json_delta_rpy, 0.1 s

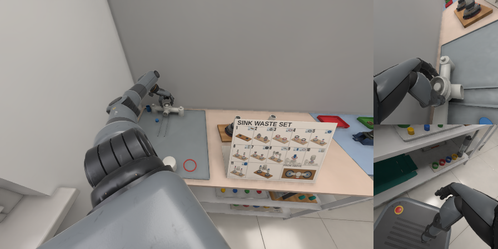R 190 -65 478, -37 37 -85, 90 -9 -43, 96, tips 17 -13 122, 29 106 123, 6 107 125, -18 107 121. L 413 750 913, 1 0 -100, -98 19 -1, 51, tips 16 -13 123, 27 -80 125, 6 -81 124, -13 -41 64. Base. Head 54 46. Camera 97 66 1465, 41 56 -72, 81 -59 0

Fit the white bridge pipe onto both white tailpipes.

{"left": {"position": {"x": 3.1, "y": -4.7, "z": 10.5}, "grip": 0.37, "thumb": {"thumb_x": 0.0, "thumb_y": -1.2, "thumb_z": -1.1}, "index": {"index_x": 0.0, "index_y": 2.0, "index_z": -0.6}, "middle": {"middle_x": 0.0, "middle_y": 2.0, "middle_z": -0.6}, "ring": {"ring_x": 0.0, "ring_y": 0.0, "ring_z": -1.3}}}
